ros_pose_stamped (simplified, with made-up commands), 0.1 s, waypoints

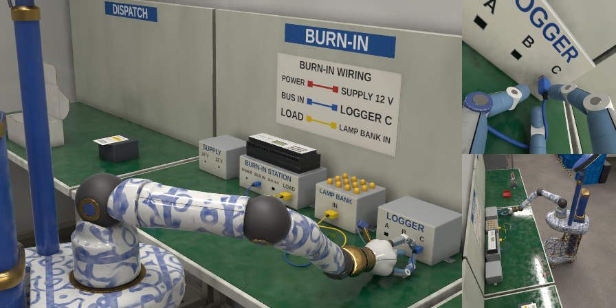R 808 42 838, 93 31 -18, 35 -89 28, 25, tips 0 -22 147, 19 11 147, -17 8 146. Base. Camera -27 -1254 1572, 26 92 -30, 96 -28 0
pose: {position: {x: 0.8079, y: 0.0418, z: 0.8385}, orientation: {x: -0.732, y: -0.230, z: -0.641, w: 0.010}}
gripper: {position: 0.0250}
thumb: {thumb_x: 0.0000, thumb_y: -0.0216, thumb_z: 0.1471}
index: {index_x: 0.0185, index_y: 0.0109, index_z: 0.1467}
middle: {middle_x: -0.0168, middle_y: 0.0076, middle_z: 0.1463}
base: {forward: 0.0000, left: 0.0000, turn_left: 0.000}

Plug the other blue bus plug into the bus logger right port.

pose: {position: {x: 0.8091, y: 0.0358, z: 0.8367}, orientation: {x: -0.672, y: -0.317, z: -0.668, w: -0.040}}
gripper: {position: 0.0280}
thumb: {thumb_x: 0.0000, thumb_y: -0.0213, thumb_z: 0.1470}
index: {index_x: 0.0184, index_y: 0.0110, index_z: 0.1467}
middle: {middle_x: -0.0207, middle_y: 0.0134, middle_z: 0.1473}
base: {forward: -0.0001, left: 0.0001, turn_left: 0.000}
